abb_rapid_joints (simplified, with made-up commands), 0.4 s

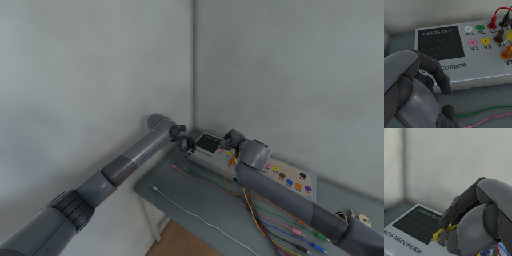R joints 27 47 -44 114 5 -58 95, 634 -117 199, 37 40 -84, 91 -35 24, 1, tips 17 39 122, 24 58 125, 6 55 124, -13 42 57. L joints 45 26 -36 82 59 -72 35, 635 21 136, -36 -37 -86, -92 31 25, 4, tips 18 -31 107, 25 -61 108, 6 -44 75, -13 -40 66. Torso joints 618. Base. Camera 137 3 667, 79 2 -61, 3 -100 0
T_ROB_R: MoveAbsJ [27.0,47.3,-43.7,114.0,5.5,-58.5,94.9], v10, fine, tool0;
T_ROB_R: g_MoveTo 1.2;
T_ROB_R: Set_thumb [17.0,38.7,122.5];
T_ROB_R: Set_index [24.5,58.0,124.7];
T_ROB_R: Set_middle [5.6,54.8,124.3];
T_ROB_R: Set_ring [-13.5,41.9,57.0];
T_ROB_L: MoveAbsJ [44.7,26.3,-36.0,82.5,58.6,-71.7,34.9], v10, fine, tool0;
T_ROB_L: g_MoveTo 4.5;
T_ROB_L: Set_thumb [17.8,-31.3,106.7];
T_ROB_L: Set_index [25.2,-60.7,107.8];
T_ROB_L: Set_middle [5.6,-43.8,74.5];
T_ROB_L: Set_ring [-13.1,-40.1,66.0];
Set_torso [618.5];
Set_base [0.0,0.0,0.0];

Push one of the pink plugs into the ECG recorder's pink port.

T_ROB_R: MoveAbsJ [40.4,45.9,-48.2,105.4,16.2,-71.4,83.3], v150, fine, tool0;
T_ROB_R: g_MoveTo 0.0;
T_ROB_R: Set_thumb [21.4,69.3,106.7];
T_ROB_R: Set_index [23.5,40.2,117.4];
T_ROB_R: Set_middle [5.6,39.2,116.0];
T_ROB_R: Set_ring [-13.2,41.1,57.6];
T_ROB_L: MoveAbsJ [41.9,29.9,-40.9,87.9,44.3,-68.7,39.2], v100, fine, tool0;
T_ROB_L: g_MoveTo 7.6;
T_ROB_L: Set_thumb [16.7,-29.3,107.5];
T_ROB_L: Set_index [25.3,-63.3,109.4];
T_ROB_L: Set_middle [5.6,-43.8,75.5];
T_ROB_L: Set_ring [-13.1,-40.2,67.1];
